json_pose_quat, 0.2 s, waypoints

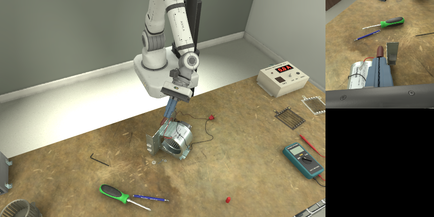R 226 538 197, 64 49 -59, 60 -80 -2, 1. Camera 476 1056 863, -27 -62 -74, -91 41 -1
{"arm": {"position": [0.226, 0.538, 0.197], "rotation": [0.151, -0.848, -0.277, -0.427], "gripper": 0.001}}

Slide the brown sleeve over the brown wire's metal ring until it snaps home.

{"arm": {"gripper": 0.000}}
